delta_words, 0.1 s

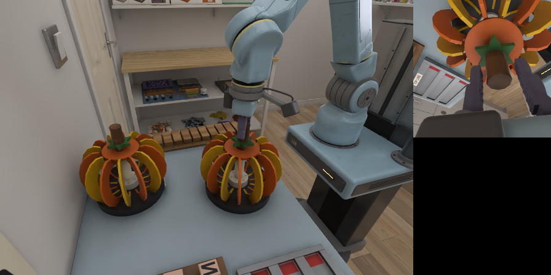R 81 267 417, -1 100 0, 39 0 92, 37. Camera 1311, 0 56 83, 100 -1 0

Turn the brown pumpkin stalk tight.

R right 8 near 1 ccw 27
